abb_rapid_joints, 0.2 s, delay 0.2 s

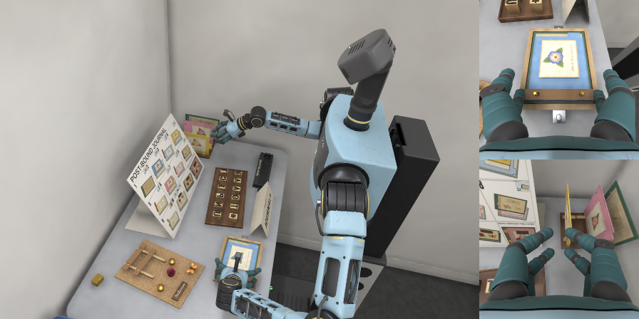R joints -16 34 9 111 27 -47 96, 511 -395 157, 77 -4 -64, -1 -100 6, 16, tips 19 -16 131, 19 16 131, -19 16 131, -19 -16 131. L joints -11 55 -30 102 100 -51 -4, 295 166 41, -1 -76 -65, -100 1 0, 112, tips 19 71 128, 19 -72 128, -19 -64 130, -19 65 129. Torso joints 761. Base. Camera 254 830 1083, 9 -76 -64, -98 -19 9
T_ROB_R: MoveAbsJ [-15.6,33.8,9.3,111.0,27.5,-47.3,95.6], vmax, fine, tool0;
T_ROB_R: g_MoveTo 15.9;
T_ROB_R: Set_thumb [18.6,-15.8,131.2];
T_ROB_R: Set_index [18.6,16.2,130.8];
T_ROB_R: Set_middle [-18.6,16.3,131.5];
T_ROB_R: Set_ring [-18.6,-15.6,131.4];
T_ROB_L: MoveAbsJ [-11.5,55.0,-30.5,102.1,99.6,-50.6,-4.0], vmax, fine, tool0;
T_ROB_L: g_MoveTo 111.7;
T_ROB_L: Set_thumb [18.6,71.5,128.2];
T_ROB_L: Set_index [18.6,-71.6,127.9];
T_ROB_L: Set_middle [-18.6,-63.9,130.4];
T_ROB_L: Set_ring [-18.6,64.6,129.4];
Set_torso [761.5];
Set_base [0.0,0.0,0.0];

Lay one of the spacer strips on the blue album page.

T_ROB_R: Set_index [18.6,16.2,130.6];
T_ROB_R: Set_middle [-18.6,16.2,131.5];
T_ROB_R: Set_ring [-18.6,-15.5,131.5];
T_ROB_L: MoveAbsJ [-11.3,54.5,-30.7,101.4,99.5,-50.7,-4.4], vmax, fine, tool0;
T_ROB_L: Set_middle [-18.6,-59.8,131.7];
T_ROB_L: Set_ring [-18.6,60.6,130.6];
Set_base [-0.1,0.1,0.0];
